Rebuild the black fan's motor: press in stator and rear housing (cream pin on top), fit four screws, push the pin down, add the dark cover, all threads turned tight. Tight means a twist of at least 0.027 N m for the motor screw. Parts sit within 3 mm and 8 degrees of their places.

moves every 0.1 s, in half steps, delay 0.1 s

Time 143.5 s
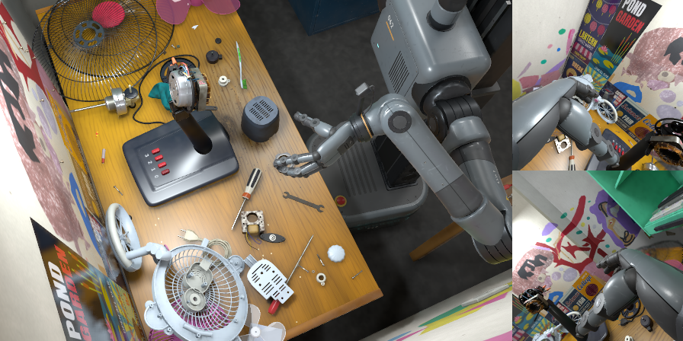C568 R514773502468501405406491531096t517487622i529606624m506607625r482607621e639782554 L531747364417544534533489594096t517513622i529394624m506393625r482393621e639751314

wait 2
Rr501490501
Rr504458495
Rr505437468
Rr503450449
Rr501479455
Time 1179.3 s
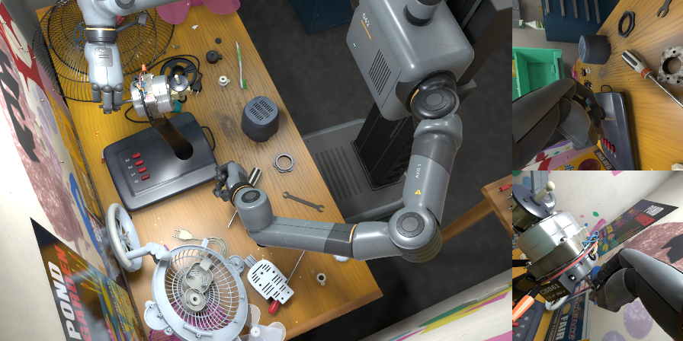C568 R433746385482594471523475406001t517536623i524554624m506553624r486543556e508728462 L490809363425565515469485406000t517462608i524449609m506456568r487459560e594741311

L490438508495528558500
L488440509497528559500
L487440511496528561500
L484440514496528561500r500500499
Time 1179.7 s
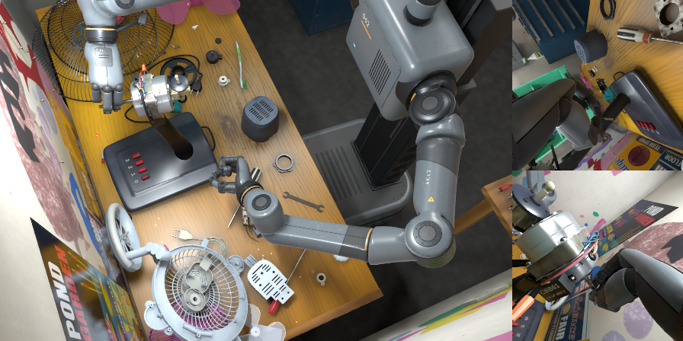C568 R433746385482594471523475406001t517536623i524554624m506553624r486543556e508728462 L486795366409529531460467414000t517461607i524449609m506456566r487458559e601747310

L483440516496526561500m500500499
L482444515495526558500
L481446516495528558500t502497499
L478450517496528561500
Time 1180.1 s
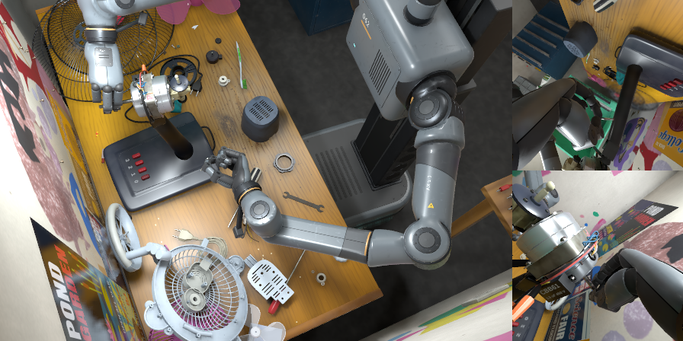C568 R433746385482594471523475406001t517536623i524554624m506553624r486543556e508728462 L483781370414490550462447424000t517461607i524449609m506456565r487458558e599756311

L477454519496528561500t502498499i500503498m500500501r500500501
L477458519495528558500m500500502e450534521
L476460520495528558500e439528526
L475466522497528559500e434526532
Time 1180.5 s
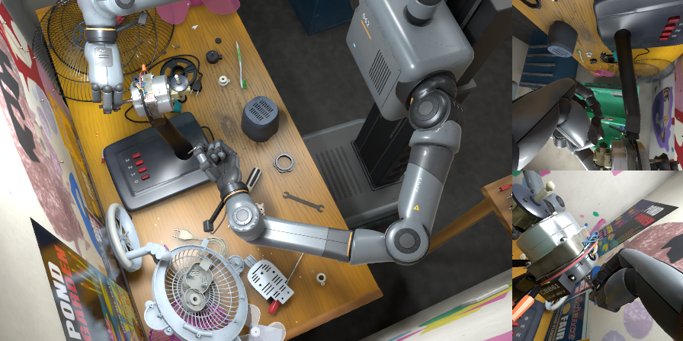C568 R433746385482594471523476406001t517536623i524554624m506553624r486543556e508728463 L478770374438459567473431432000t517461607i524449609m506456566r487458559e588764316

L474472524498528557500t501497499i500504498e427526540
L477474526499522544500
L479474527500514528500t501498499i500503498r500501501
L481474528499506513500m500500501
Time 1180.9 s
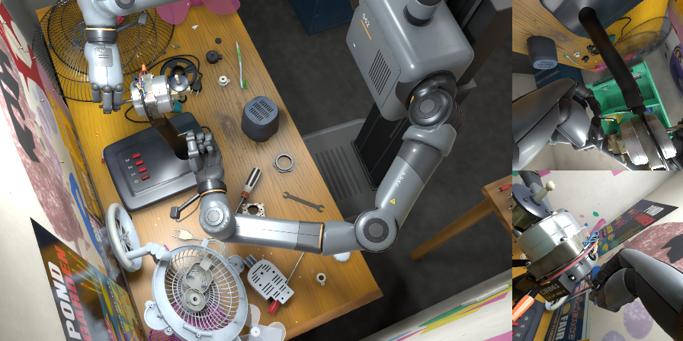C568 R433746385482594471523475406001t517536623i524554624m506553624r486543556e508728462 L474763380470442575488424436000t517461607i524450609m506456567r487458559e574768323

L483474527r500501501
L490482517m500500501r500500501
L498494508
hold
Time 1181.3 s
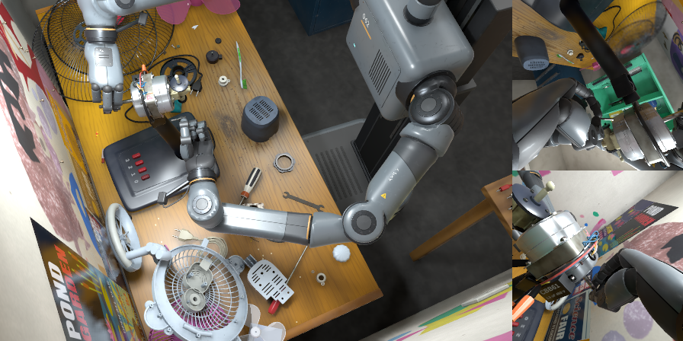C568 R433746386482594471523475406001t517536623i524554624m506553624r486543556e508728462 L471759385473441576490423437000t517461607i524450609m506456568r487459560e571767325

hold
L495492504499500502500
L491488511
L490488513
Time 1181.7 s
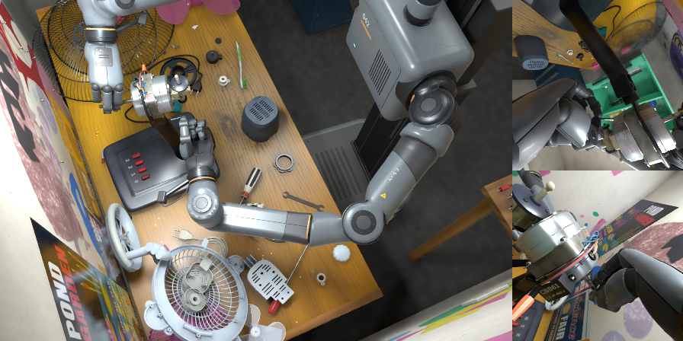C568 R433746385482594471523475406001t517536623i524554624m506553624r486543556e508728462 L470758385474441576490423437000t517461607i524450609m506456568r487459561e570766326

L492490509
L494492506
L495492504
hold
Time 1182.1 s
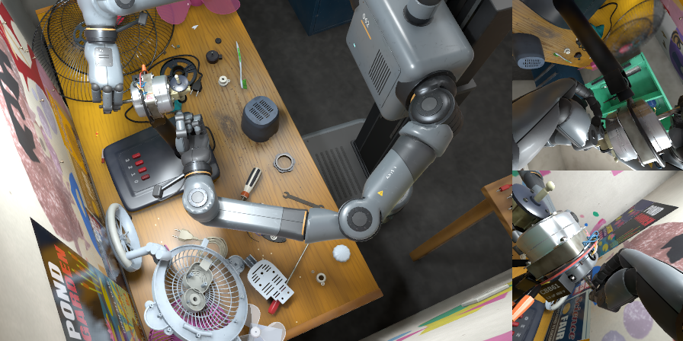C568 R433746385482594471523475406001t517536623i524554624m506553624r486543556e508728462 L469757387474441577490423437000t517461607i524450609m506456568r487459561e568766327

hold
hold
L501500503501500498500
L500500504500500496500
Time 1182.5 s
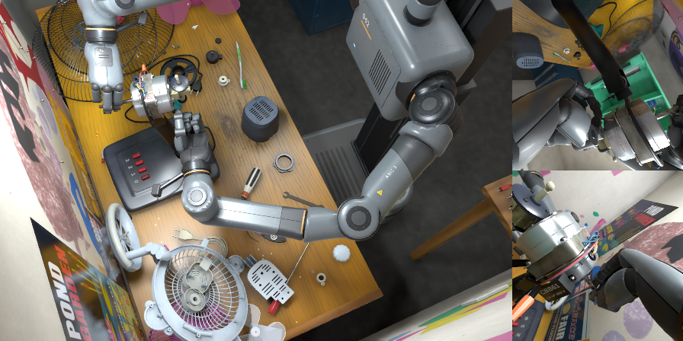C568 R433746385482594471523475406001t517536623i524554624m506553624r486543556e508728462 L468756388473441576490423437000t517461607i524450609m506456568r487459561e568766327

L499500506500500496500
L500498504502502497500
hold
L502500501501500498500
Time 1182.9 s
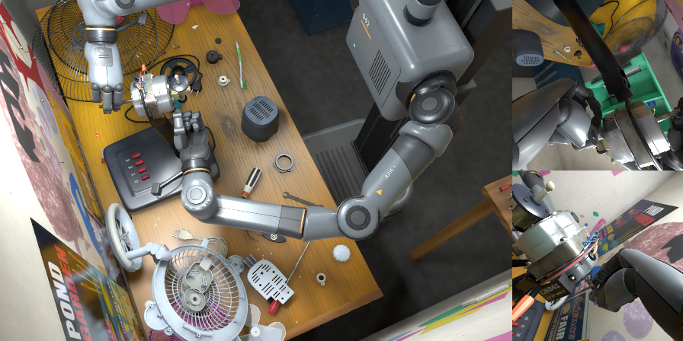C568 R433746385482594471523475406001t517536623i524554624m506553624r486543556e508728462 L468756389472441576487424436000t517461607i524450609m506456568r487459561e568766328

hold
hold
L498500499
L499500497498500499500
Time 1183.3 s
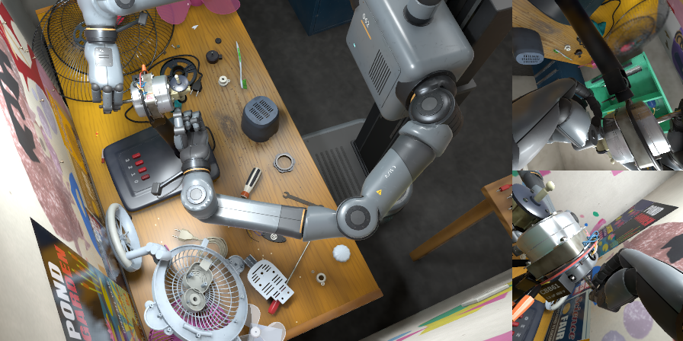C568 R433746385482594471523475406001t517536623i524554624m506553624r486543556e508728462 L468756389472441576487424436000t517461607i524450609m506456568r487459561e568766328

L499498497
hold
L498500499
L497500498
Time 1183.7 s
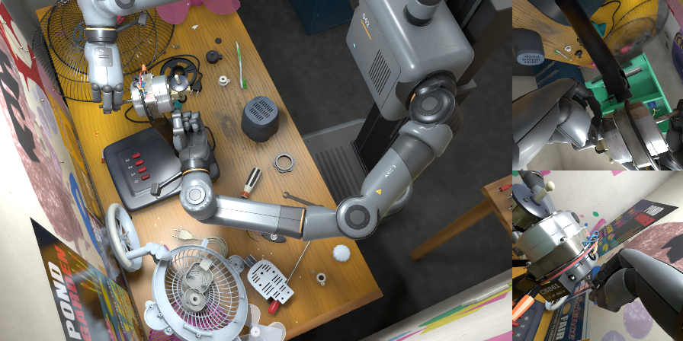C568 R433746385482594471523475406001t517536623i524554624m506553624r486543556e508728462 L467756388471442576486424437000t517461607i524450609m506456568r487459561e567765328

L497498498
L497496498
L499496497503504495500
L501494498505510489500
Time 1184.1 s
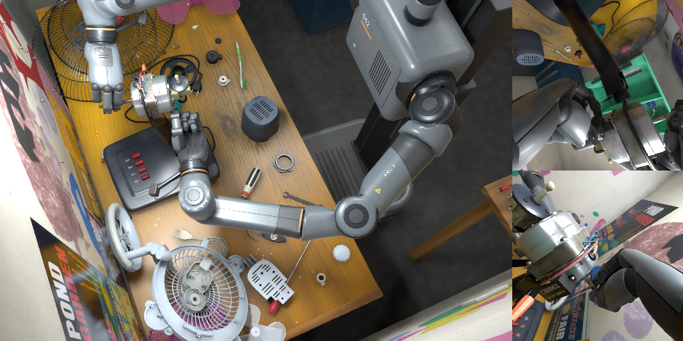C568 R433746385482594471523475406001t517536623i524554624m506553624r486543556e508728462 L466756388471442576486424437000t517461607i524450609m506456568r487459561e566765328

L502492497505516480500
L501490494507518474500
L501490494509520470500
L501490494510520471500
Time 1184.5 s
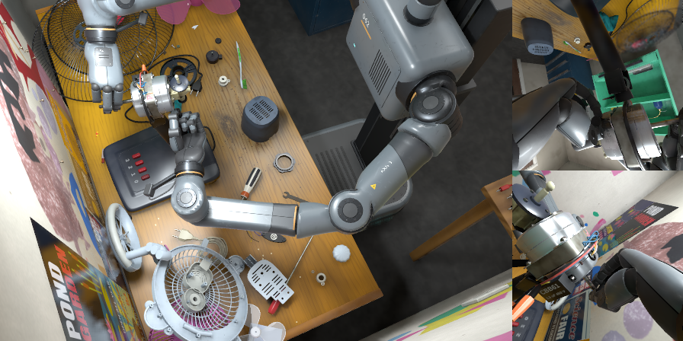C568 R433746386482594471523475406001t517536623i524554624m506553624r486543556e508728462 L467755387471443577467431436000t517461607i524450609m506456568r487459561e562762332

L501492494507518476500
L499494495506516483500t502498500i500503498
L499496497503508490500i500504498
L498498499502502497500t502497499i500504497m500500499r500500499
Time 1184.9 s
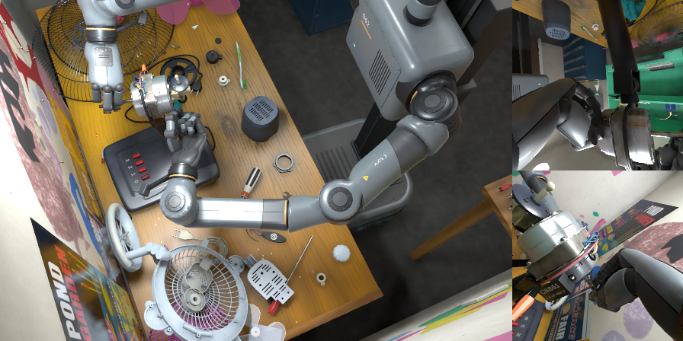C568 R433746386482594471523475406001t517536623i524554624m506553624r486543556e508728462 L467753386471444578448441438000t517461607i524450609m506456568r487459561e557761336

L500498500m500500498r500499498
hold
Lm500500498
L502498501m500500499
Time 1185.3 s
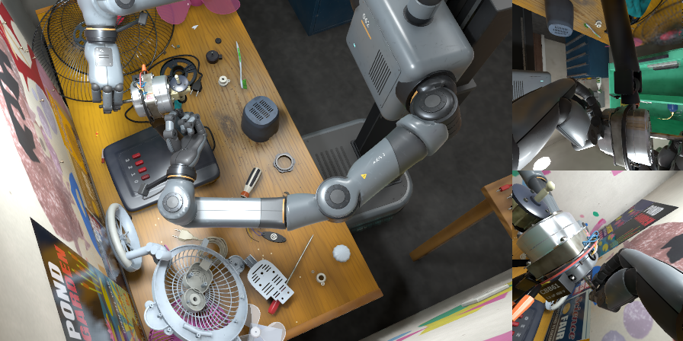C568 R433746386482594471523475406001t517536623i524554624m506553624r486543556e508728462 L467753386471444577448442438000t517461607i524450609m506456566r487458559e557761337

L506498501
L510500503498494508500
L509504505495488516500t502499500i500503498m500500501
L508508507494484522500m500500502r500501501
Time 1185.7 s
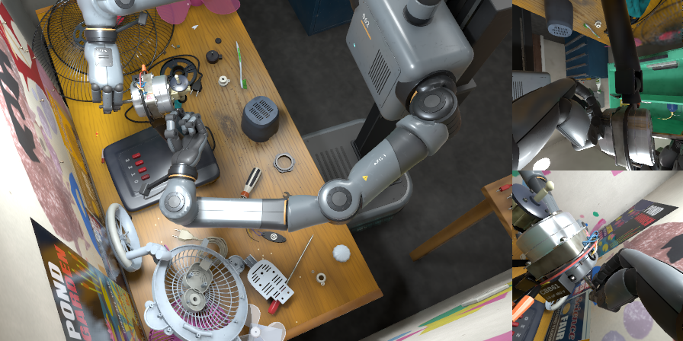C568 R433746385482594471523475406001t517536623i524554624m506553624r486543556e508728462 L468753386471444577452439437000t517461607i524450609m506456566r487458559e560762333

L505510508491482527500r500501502
L501512505490480529500m500500502e531506477
L500510504492478528500e525506478
L499508506493482524500
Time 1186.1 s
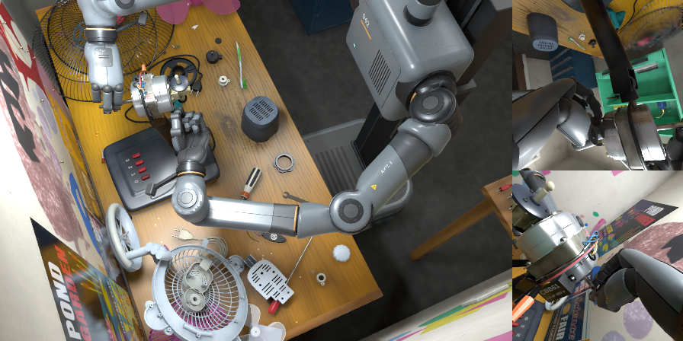C568 R433746385482594471523475406001t517536623i524554624m506553624r486543556e508728462 L468755388471443577474428436000t517461607i524450609m506456568r487459560e566764328

L498506503494488517500
L499502502498494508500
hold
hold
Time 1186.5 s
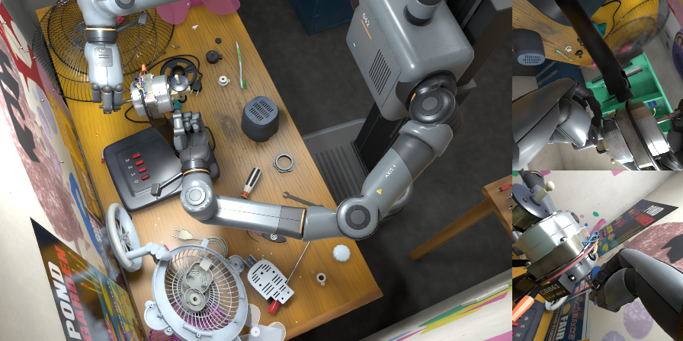C568 R433746385482594471523475406001t517536623i524554624m506553624r486543556e508728462 L468756388472442576487424437000t517461607i524450609m506456568r487459561e568765327

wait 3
L500500500
hold
hold
L502500501
hold
L500498500
L500496500502500501500
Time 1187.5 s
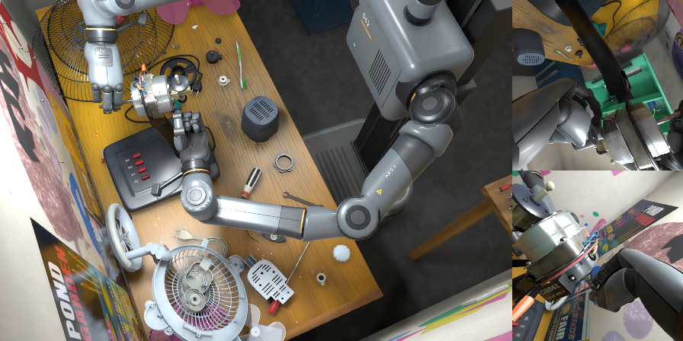C568 R433746385482594471523475406001t517536623i524554624m506553624r486543556e508728462 L468757388471442576486424437000t517461607i524450609m506456568r487459561e568765327

L498496499502502501500
hold
hold
hold
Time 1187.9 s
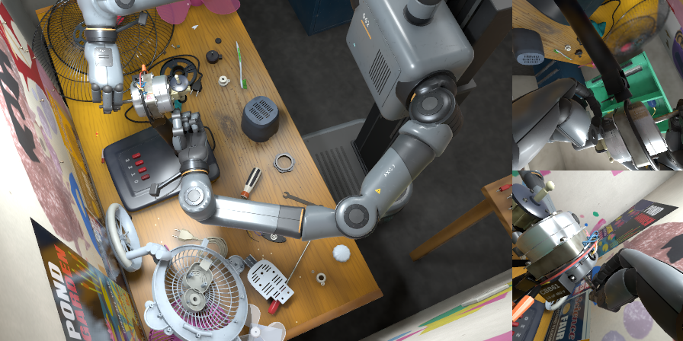C568 R433746385482594471523475406001t517536623i524554624m506553624r486543556e508728462 L467756388472441576486424436000t517461607i524450609m506456568r487459561e567765328

L498498499
hold
L498498499502500501500
L498498499
L497498498
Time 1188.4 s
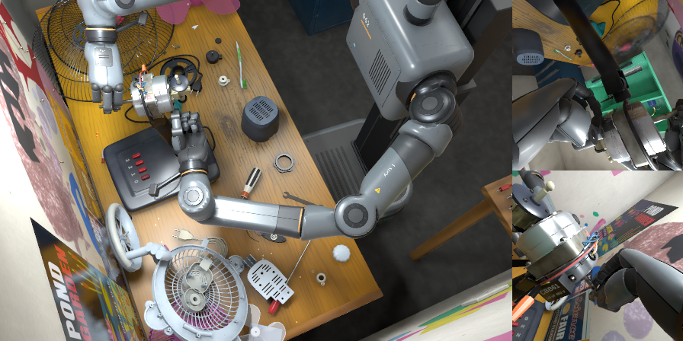C568 R433746385482594471523475406001t517536623i524554624m506553624r486543556e508728462 L467756388473441576486425436000t517461607i524450609m506456568r487459561e567765328

L496496495501500498500
L498496496501504494500
L500494496503508488500
L501492494505514480500
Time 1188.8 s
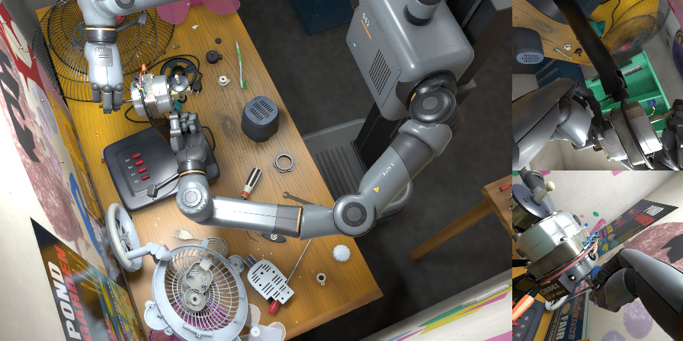C568 R433746386482594471523475406001t517536623i524554624m506553624r486543556e508728462 L466755387472441576483426435000t517461607i524449609m506456568r487459561e565764329

L501492494508520475500
L500492496510522471500
L500492493509522470500
L499492495507520476500t501498499i500504497
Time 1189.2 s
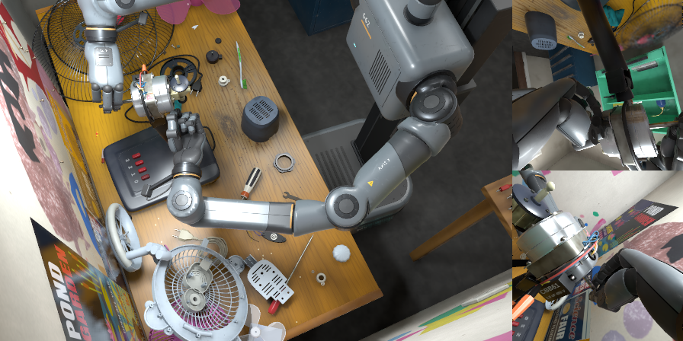C568 R433746386482594471522475406001t517536623i524554624m506553624r486543556e508728462 L466754386471442576460435435000t517461607i524449609m506456568r487459561e559762334

L498494496506514483500t501497499m500500499r500500499
L499498497503508488500i500505497m500500498
Lt502497499r500499498
Lm500500498
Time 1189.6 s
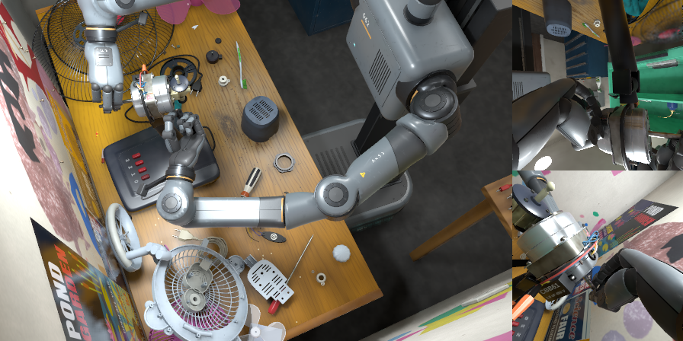C568 R433746386482594471522475406001t517536623i524554624m506553624r486543556e508728462 L466753385471443577447443438000t517461607i524450609m506456567r487459560e556761338

hold
hold
hold
L502500501
hold
